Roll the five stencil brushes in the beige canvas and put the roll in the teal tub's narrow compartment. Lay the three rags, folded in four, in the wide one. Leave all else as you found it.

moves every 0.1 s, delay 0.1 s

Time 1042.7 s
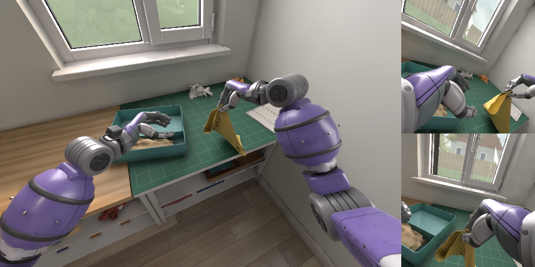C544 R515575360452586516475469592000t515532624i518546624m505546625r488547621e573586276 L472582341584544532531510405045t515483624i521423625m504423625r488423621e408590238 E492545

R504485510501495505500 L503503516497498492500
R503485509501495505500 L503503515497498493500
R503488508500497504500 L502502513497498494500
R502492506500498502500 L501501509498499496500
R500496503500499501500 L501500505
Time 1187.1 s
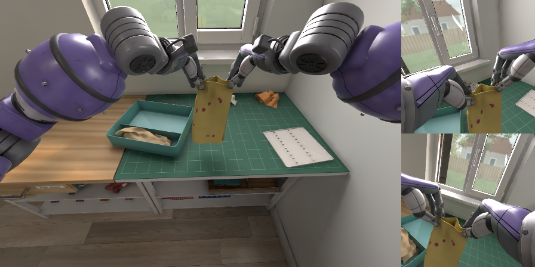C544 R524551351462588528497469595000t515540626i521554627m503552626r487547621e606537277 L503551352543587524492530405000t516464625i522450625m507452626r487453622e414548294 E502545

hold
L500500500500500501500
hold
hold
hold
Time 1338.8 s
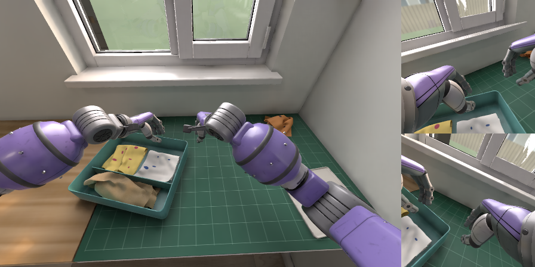C545 R498599347479597512494486599020t515529624i521564626m504564625r487565622e569583278 L463599347539592510493514401020t515471624i521436625m504435625r488435622e391563262 E502545

R514500503505505498500t500490500i500511499m500511500r500510500
R524500505507509497500t500488500i500512500m500512500r500511500
R530501507509511496500r500508500
R533501508510512495500
R533501508511512495500
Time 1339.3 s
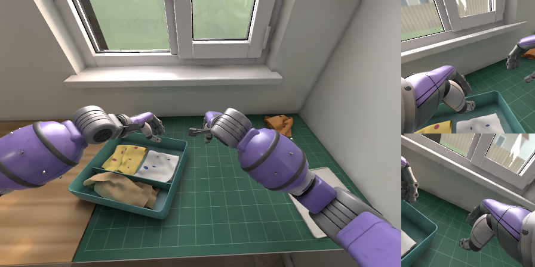C545 R507599349484596523504477597043t515518624i521576625m504576625r487576622e573584274 L463599347539592510493514401020t515471624i521436625m504435625r488435622e391563262 E502545

R533500508511512495500i500501500e514502489
R533501507510512495500e513502490
R533502508510512495500e511503490
R532503509510512495500e508504490
R531503510511512495500e506503491
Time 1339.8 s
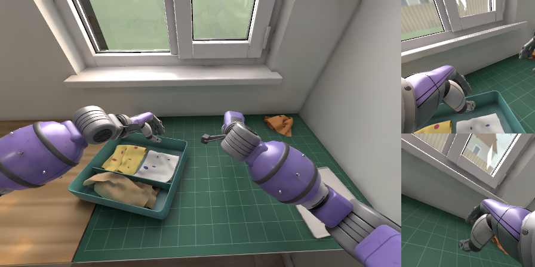C545 R525599354499590543521458588046t515516624i521577625m504577625r487578622e580586269 L463599347539592510493514401020t515471624i521436625m504435625r488435622e391563262 E502545

R531504510511512495500
R530505511510512495500
R531506512510512495500
R530507513508511495500
R530507514506510495500
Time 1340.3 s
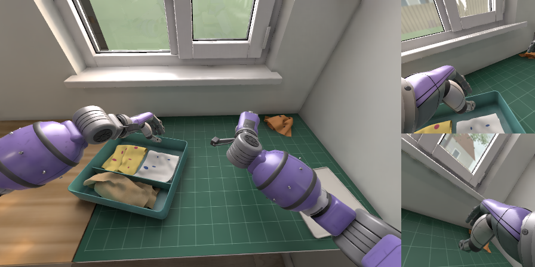C545 R542601361518580557534441573046t515516624i521577625m504577625r487578622e581588265 L463599347539592510493514401020t515471624i521436625m504435625r488435622e391563262 E502545

R529508516505509495500e500497504
R529509516504509495500
R529509516504509495500
R528510517504509495500
R527510518504509495500
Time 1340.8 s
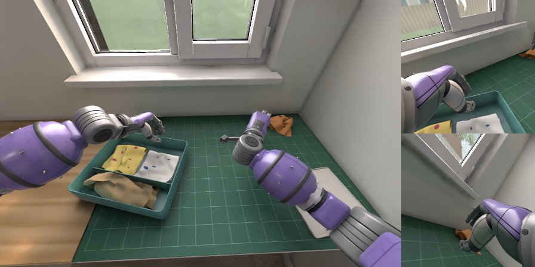C545 R558605369534573560540431561046t515516624i521577625m504577625r487578622e580587266 L463599347539592510493514401020t515471624i521436625m504435625r488435622e391563262 E502545

R527511518504509495500
R527512518504509495500
R525512518504508495500
R521509515504507496500
R515507510503505497500
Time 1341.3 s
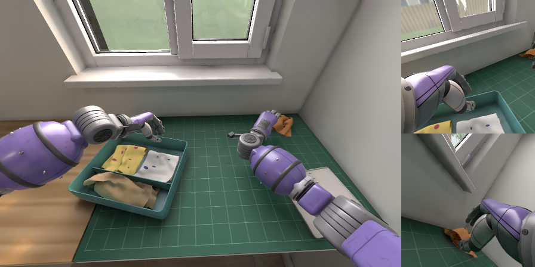C545 R572610378550564558542423549046t515516624i521577625m504577625r487578622e573586272 L463599347539592510493514401020t515471624i521436625m504435625r488435622e391563262 E502545

R508503505501503499500
hold
hold
hold
hold
R502501502
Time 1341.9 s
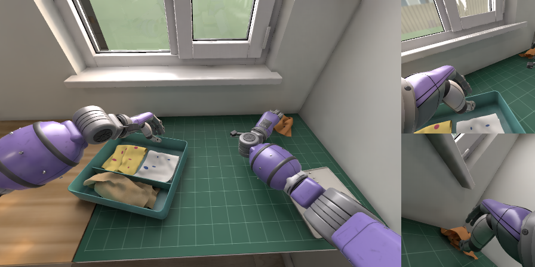C545 R577612381554562557543421545046t515516624i521577625m504577625r487578622e570585275 L463599347539592510493514401020t515471624i521436625m504435625r488435622e391563262 E502545

R503503504
R505504506
R507505507
R508505508
R508504509
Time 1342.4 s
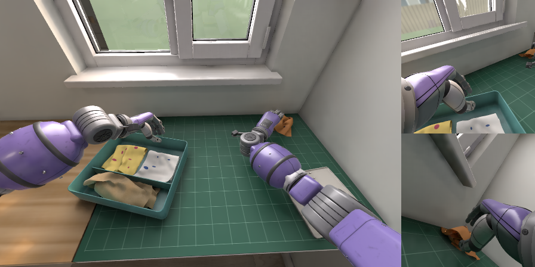C545 R579613383554562557543421545046t515516624i521577625m504577625r487578622e569584276 L463599347539592510493514401020t515471624i521436625m504435625r488435622e391563262 E502545

R508504509
R508503509
R508502509
R508501509
R508498508
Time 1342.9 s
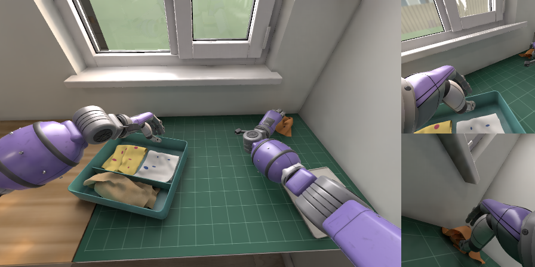C545 R583615388554562557543421545046t515516624i521577625m504577625r487578622e566581280 L463599347539592510493514401020t515471624i521436625m504435625r488435622e391563262 E502545

R507496506
R504492504
R502489503
R502490502
R502493501
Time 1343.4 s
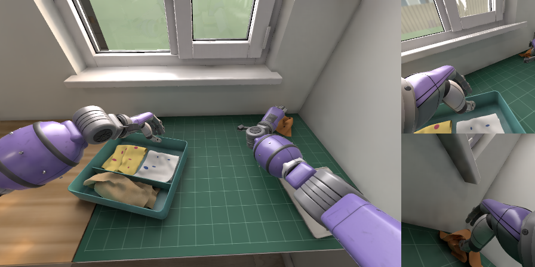C545 R586612391554562557543421545046t515516624i521577625m504577625r487578622e566578282 L463599347539592510493514401020t515471624i521436625m504435625r488435622e391563262 E502545

hold
hold
R499500500
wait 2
R500500500
hold
R499500500
hold
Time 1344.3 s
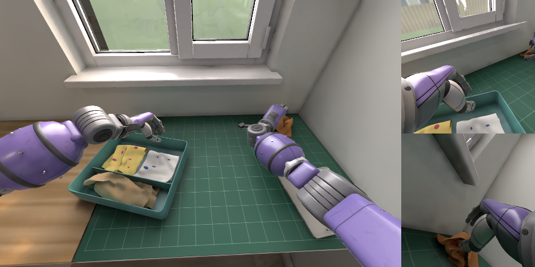C545 R586611391554562557543421545046t515516624i521577625m504577625r487578622e567578282 L463599347539592510493514401020t515471624i521436625m504435625r488435622e391563262 E502545

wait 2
R500501499t500505500i500495500m500495500r500495500
R499502499
R499502499i500495500m500495500r500495500
R499502499t500504500i500495500m500495500r500494500
R499502499499500501500i500495500m500495500r500494500
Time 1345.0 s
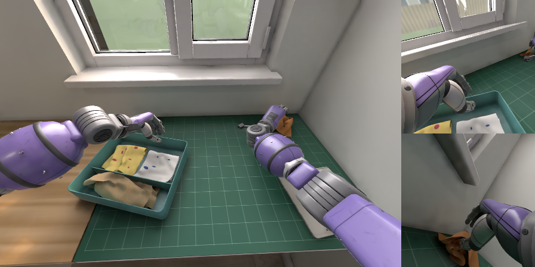C545 R586611391554562557543421545037t515520624i521573625m504572625r487573622e566579282 L463599347539592510493514401020t515471624i521436625m504435625r488435622e391563262 E502545

R499502499t500503500i500495500m500495500r500494500
R499502499t500503500i500495500m500495500r500494500
R499503498t500503500i500495500m500495500r500494500
Rt500504500i500494500m500495500r500494500
R499502499499500501500t500504500i500494500m500495500r500494500
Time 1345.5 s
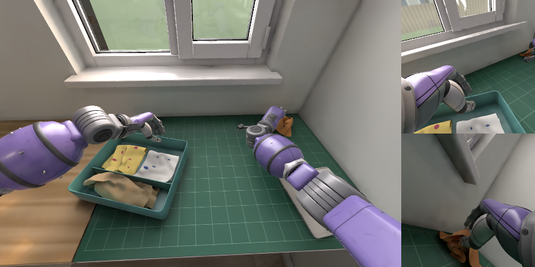C545 R585612390554563556543422546025t515525624i521565626m504565625r487563622e566579282 L463599347539592510493514401020t515471624i521436625m504435625r488435622e391563262 E502545

R499502499t500504500i500494500m500495500r500494500
R499503499t500504500i500494500m500495500r500494500
R499502499t500504500i500494500m500495500r500494500
R499502499t500504500i500494500m500495500r500494500
Rt500505500i500494499m500495500r500494500
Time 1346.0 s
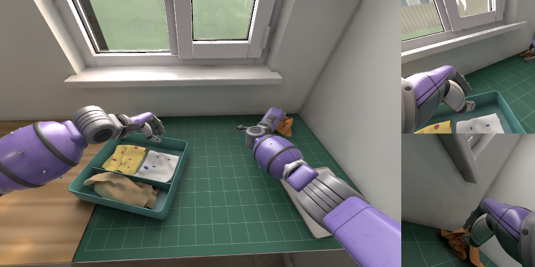C545 R585613390553564556544423546011t515530624i521556626m504557625r487554622e566580281 L463599347539592510493514401020t515471624i521436625m504435625r488435622e391563262 E502545

Rt499505500i500493499m500495500r501495499
Rt499505500m500495500
Rt500505500m500495500
Rt500506500m500495500r500499500
Rt500507499i500497499
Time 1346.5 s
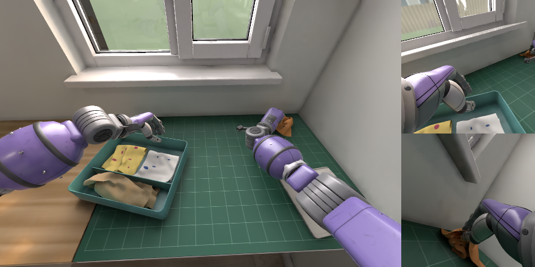C545 R585614390553564556544423546000t515535625i521549625m504550626r488548621e566580281 L463599347539592510493514401020t515471624i521436625m504435625r488435622e391563262 E502545

Rt500507498m500496498
Rt501514495i499492497m501494497
Rt501520493i498489496m501493496
Rt501520493i498488495
hold
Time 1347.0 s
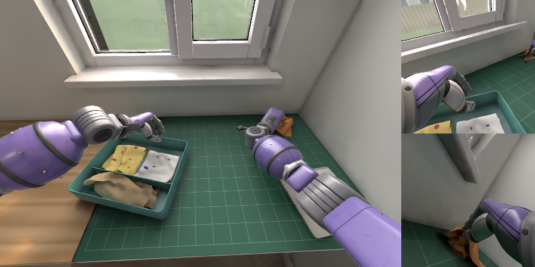C545 R585614390553564556544423546000t516538625i521549625m504547626r488547621e566580281 L463599347539592510493514401020t515471624i521436625m504435625r488435622e391563262 E502545

R499500500499500501500
R498496499498500502500
R498491498497499503500e512499497
R497485497495499504500e517498496
R496481497494498505500
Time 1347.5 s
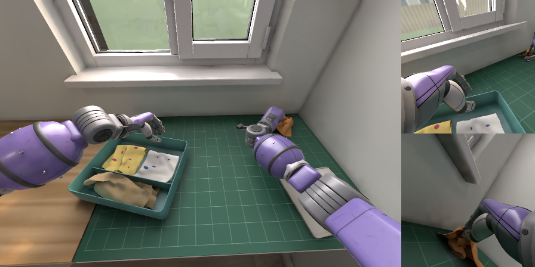C545 R584612389551567554546425548000t515538625i520549625m504547626r488547621e569580280 L463599347539592510493514401020t515471624i521436625m504435625r488435622e391563262 E502545

R494479497493498506500
R494479496493498506500
R493480495494497506500
R493481494495497505500
R493481494495497504500
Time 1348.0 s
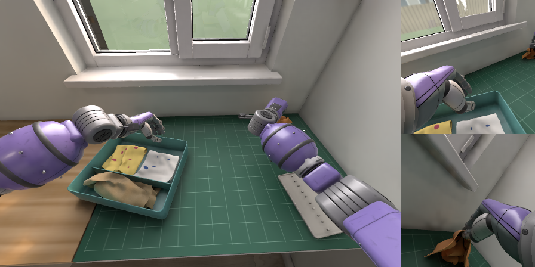C545 R580602387542577548550436558000t515538625i520549625m504547626r488547621e576578278 L463599347539592510493514401020t515471624i521436625m504435625r488435622e391563262 E502545

R492480494495497504500
R492480494495496504500
R491481493495496504500
R492481493495496504500e508492501
R492482493495497504500e507491503
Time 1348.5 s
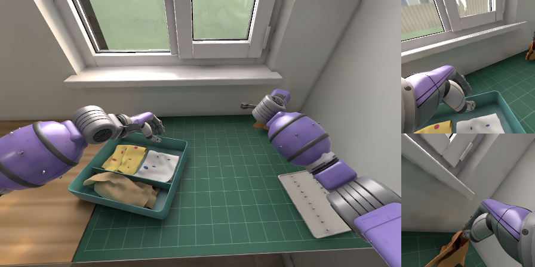C545 R576592383533584543551446567000t515538625i520549625m504547626r488547621e580576278 L463599347539592510493514401020t515471624i521436625m504435625r488435622e391563262 E502545

R491482493495497504500
R491483493495497504500
R494485495496497503500
R497490497497498502500
R498495498
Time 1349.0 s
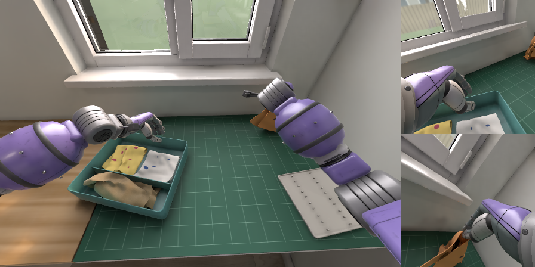C545 R572584379525589538550455574000t515538625i520549625m504547626r488547621e583573279 L463599347539592510493514401020t515471624i521436625m504435625r488435622e391563262 E502545

hold
hold
hold
hold
hold
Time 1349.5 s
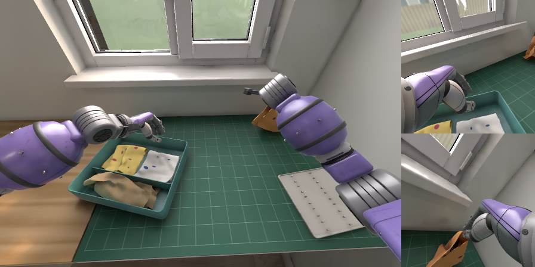C545 R571583379524590537550456575000t515538625i520549625m504547626r488547621e583572279 L463599347539592510493514401020t515471624i521436625m504435625r488435622e391563262 E502545

hold
hold
hold
hold
hold
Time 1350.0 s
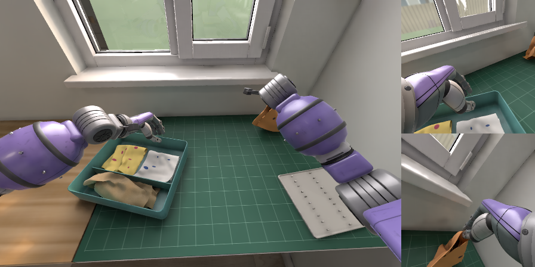C545 R571583379524590537550456575000t515538625i520549625m504547626r488547621e583572279 L463599347539592510493514401020t515471624i521436625m504435625r488435622e391563262 E502545

hold
hold
hold
hold
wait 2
R498496499499500500500
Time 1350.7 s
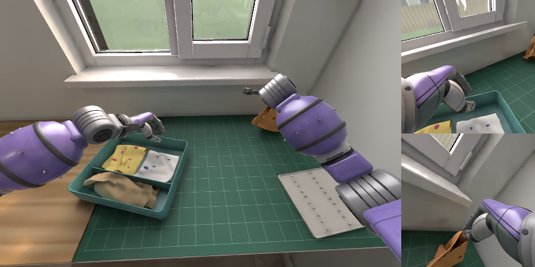C545 R571583379524590537550456575000t515538625i520549625m504547626r488547621e583572279 L463599347539592510493514401020t515471624i521436625m504435625r488435622e391563262 E502545

R496491497498499501500
R494485495
R492481493498499502500
R491479493497499502500
R490479493497499502500
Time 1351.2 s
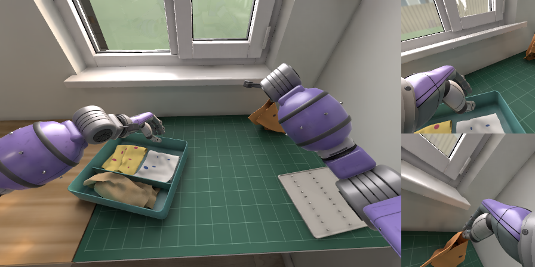C545 R568576376522591534550459577000t515538625i520549625m504547626r488547621e583571281 L463599347539592510493514401020t515471624i521436625m504435625r488435622e391563262 E502545

R489481492497499502500
R487482490497499502500
R486483490497499501500
R486484490497499501500
R486485489497499501500e498492506
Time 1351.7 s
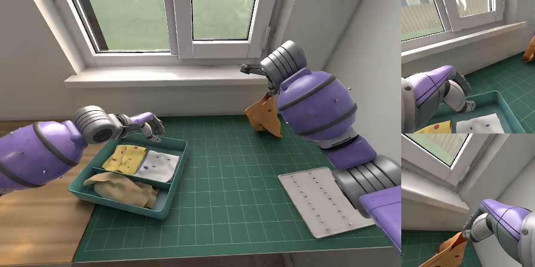C545 R562567372519594530549465580000t515538625i520549625m504547626r488547621e581567284 L463599347539592510493514401020t515471624i521436625m504435625r488435622e391563262 E502545

R486486489498499501500
R485487488498498501500
R484487488
R483489488499499501500
R483490488499499501500
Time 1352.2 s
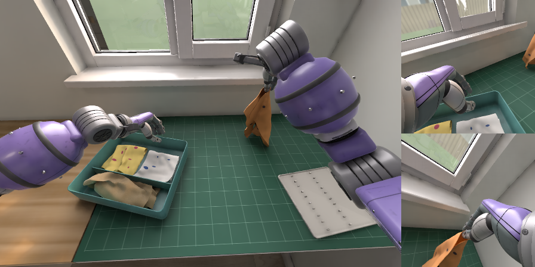C545 R554559365517595528548468582000t515538625i520549625m504547626r488547621e578564287 L463599347539592510493514401020t515471624i521436625m504435625r488435622e391563262 E502545

R482490487498498501500
R481491486498498501500
R482492486
R480490487499498500500e496490506
R479489488499497500500e521459508
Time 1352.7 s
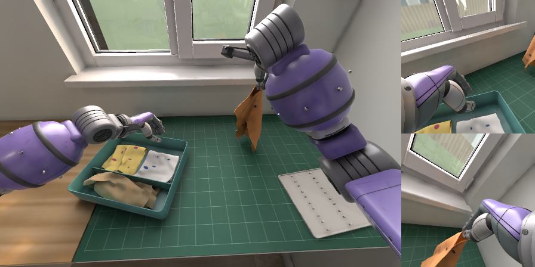C545 R544555358514595526546470583000t515538625i520549625m504547626r488547621e574563289 L463599347539592510493514401020t515471624i521436625m504435625r488435622e391563262 E502545

R485493489498499501500e530450506
R492497489e519464503
R491497491e508478502
R492496494499499501500e505484502
Re503490501
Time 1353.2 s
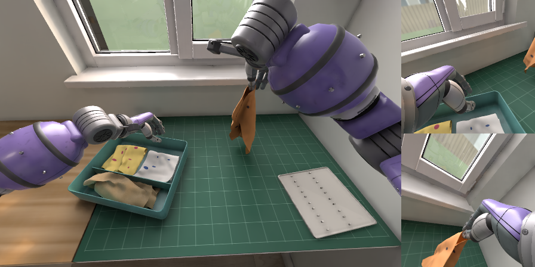C545 R537552353513596525545472585000t515538625i520549625m504547626r488547621e581547292 L463599347539592510493514401020t515471624i521436625m504435625r488435622e391563262 E502545

hold
hold
hold
hold
hold
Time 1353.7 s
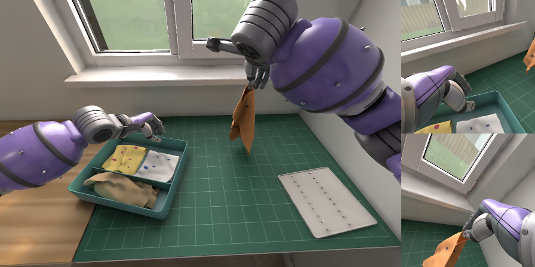C545 R537551353513596524545472585000t515538625i520549625m504547626r488547621e582544292 L463599347539592510493514401020t515471624i521436625m504435625r488435622e391563262 E502545

hold
hold
hold
hold
hold
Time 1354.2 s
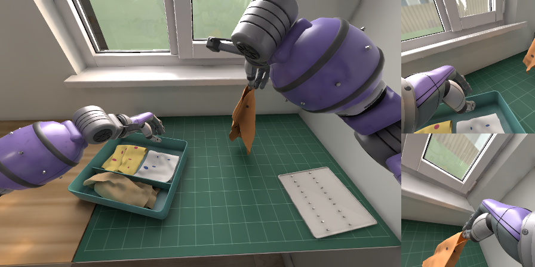C545 R537551353513596524545473585000t515538625i520549625m504547626r488547621e582544292 L463599347539592510493514401020t515471624i521436625m504435625r488435622e391563262 E502545

hold
hold
hold
hold
hold
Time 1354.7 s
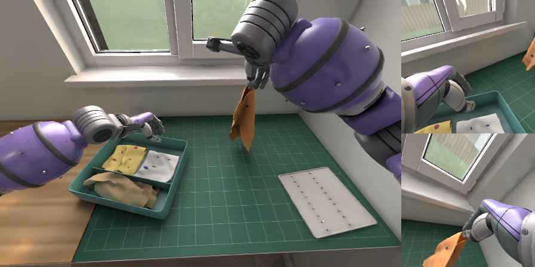C545 R537551353513596524545473585000t515538625i520549625m504547626r488547621e582544292 L463599347539592510493514401020t515471624i521436625m504435625r488435622e391563262 E502545

hold
hold
hold
hold
hold
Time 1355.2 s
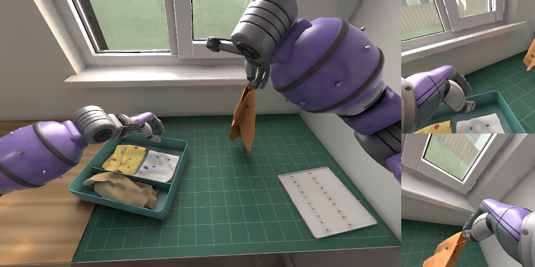C545 R537551353513596524545472585000t515538625i520549625m504547626r488547621e582544292 L463599347539592510493514401020t515471624i521436625m504435625r488435622e391563262 E502545

hold
hold
hold
hold
hold
hold
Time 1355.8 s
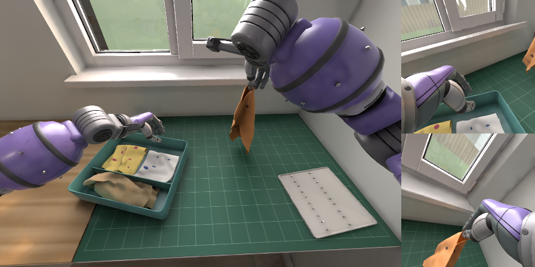C545 R537551353513596524545472585000t515538625i520549625m504547626r488547621e582544292 L463599347539592510493514401020t515471624i521436625m504435625r488435622e391563262 E502545

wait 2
R499500502500501500500 L501498498500498498500t500504500i500496500m500496500r500496500
R497501504 L503495496501496496500t500510500i500490500m500490500r500490500
R495501506500503500500 L504492494502494493500t500513500i500487500m500487500r500487500
R494501508500504500500 L505490492502493491500i500490500r500490500
R493501509499504500500e490493506 L506489491502492490500
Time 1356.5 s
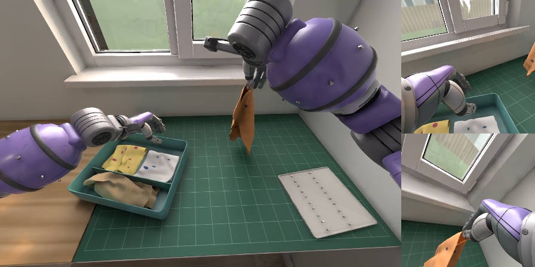C545 R536552354513596524546473584000t515538625i520549625m504547626r488547621e580544293 L464597346543589513499516401037t515479624i521427625m504426625r488426622e390564260 E502545

R493501509499504500500e491492505 L507489491502491490500
R494501509500504500500 L507489492502491490500
R494501509500504501500 L507489492502492489500
R494502509500504501500 L508490492502492489500
R494500508500504500500 L509489492502492490500
